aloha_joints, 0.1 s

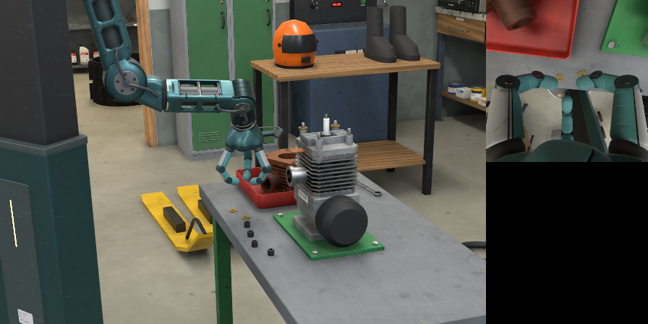R joints 42 5 80 38 -73 103, 375 -182 74, -2 -1 -100, -88 -47 2, 33, tips 0 -24 136, 21 12 136, -21 12 137. Torso joints 828. Base. Camera -1030 -1163 664, 78 55 -30, 57 -82 -3
[0.732, 0.080, 1.398, 0.660, -1.282, 1.795, 0.22, 0.000, -0.024, 0.136, 0.021, 0.012, 0.136, -0.021, 0.012, 0.137, 0.828, 0.000, 0.000, 0.000]

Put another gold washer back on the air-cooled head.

[0.716, 0.057, 1.280, 0.716, -1.204, 1.651, 0.22, 0.000, -0.024, 0.136, 0.021, 0.012, 0.136, -0.022, 0.012, 0.136, 0.828, 0.000, 0.000, 0.000]
